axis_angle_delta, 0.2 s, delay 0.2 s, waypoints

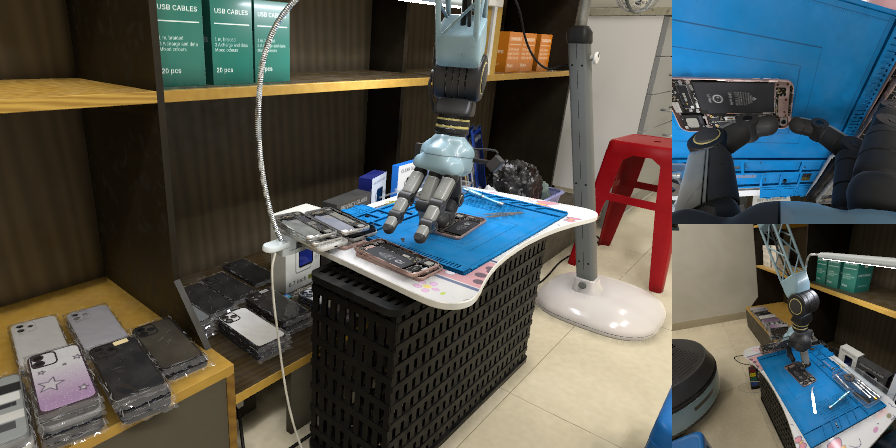R 760 105 14, -9 8 -99, -77 63 12, 12, tips 0 -19 158, 30 122 159, 0 17 161, -30 124 158. Camera -127 329 338, 94 -4 -34, -3 -100 3

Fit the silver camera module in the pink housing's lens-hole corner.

position: -0.2 0.0 2.6; rotation: -0.01 -1.00 -0.09 0.8; gripper: 2.6; thumb: 0.0 -0.8 0.0; index: 0.0 0.4 -0.4; middle: 0.0 0.9 0.0; ring: 0.0 0.2 -0.2
